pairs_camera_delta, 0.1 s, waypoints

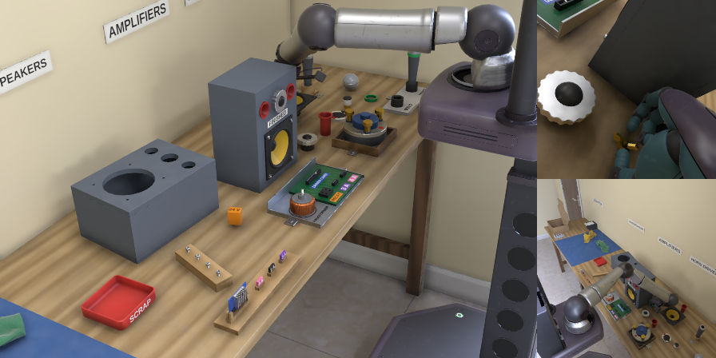R 27 -102 1902, 4 86 51, -47 47 -75, 12, tips 18 28 107, 18 66 107, 6 43 74, -10 41 66, -21 39 59. Base. Camera 1691, -3 -86 -51

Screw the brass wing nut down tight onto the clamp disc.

position x=+0 y=+7 z=+4 rotation rx=+0.1 ry=+0.0 rz=+0.1 grip=-7 thumb thumb_x=-1 thumb_y=+5 thumb_z=+0 index index_x=+0 index_y=-5 index_z=+1 middle middle_x=+0 middle_y=+0 middle_z=+0 ring ring_x=+0 ring_y=+0 ring_z=+0 little little_x=+1 little_y=+0 little_z=-1 | base forward=+0 left=+0 turn_left=+0.0
